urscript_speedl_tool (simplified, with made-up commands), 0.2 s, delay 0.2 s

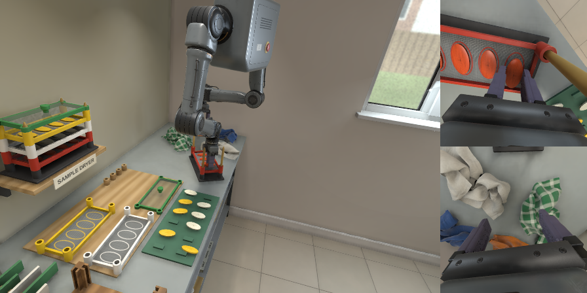R -72 564 1535, 0 100 0, -90 0 -45, 94. L 16 670 1193, 0 100 0, 30 0 -95, 31. Base. Camera 1546, 5 43 90, 99 -11 0

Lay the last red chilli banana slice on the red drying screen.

right: speedl(in_tool([0.000, 0.000, 0.000, 0.00, 0.00, 0.00]), a=5)
right: rq_move(0)
left: speedl(in_tool([0.000, 0.002, 0.003, 0.00, 0.00, 0.00]), a=5)
left: rq_move(173)
set_base([0.000, 0.000, 0.00])
